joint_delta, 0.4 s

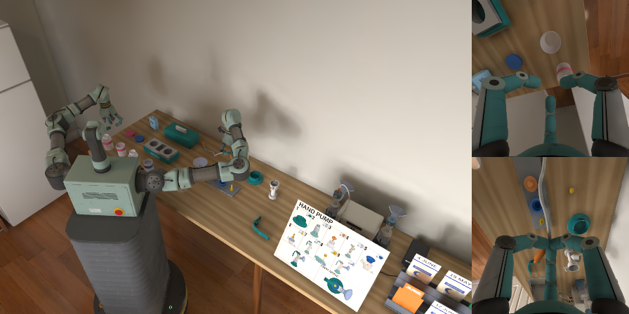R joints 144 84 -125 101 -133 137 -140, 358 -530 218, 0 0 -100, 26 -96 1, 0, tips 0 -11 133, 6 4 133, -4 4 134. L joints 94 27 -79 73 -135 125 157, 603 178 186, 5 -2 -100, -91 41 -6, 34, tips 0 25 133, 22 -12 133, -22 -12 133. Torso joints 363. Base. Camera -1063 -600 1468, 75 2 -67, 4 -100 1

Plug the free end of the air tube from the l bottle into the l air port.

R458463517497559445544503t500513490i483490484m517489484 L500500500500500500500501t500500500i500500500m500500500 B500495484
